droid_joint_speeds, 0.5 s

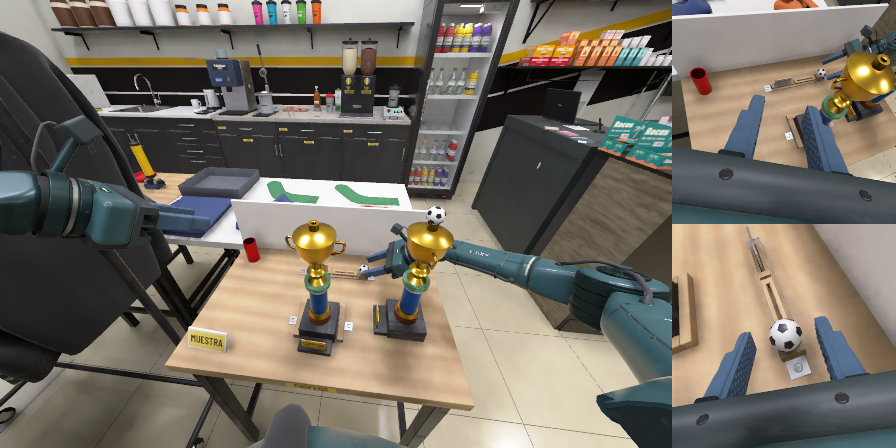R joints 61 48 -83 70 -45 39 -78, 585 -200 54, 36 73 -58, 90 -44 0, 55. L joints 107 73 -89 130 89 -47 -160, 450 161 360, 59 -57 -57, -69 -72 0, 36. Torso joints 394. Base. Camera 116 -15 560, 81 -14 -57, -17 -99 0

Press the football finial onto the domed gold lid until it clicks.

[-0.05, -0.10, 0.02, -0.11, 0.01, -0.01, -0.05, 0.50, 0.00, 0.00, 0.00, 0.00, 0.00, 0.00, 0.00, 0.67, 0.000, 0.000, 0.000, 0.000]
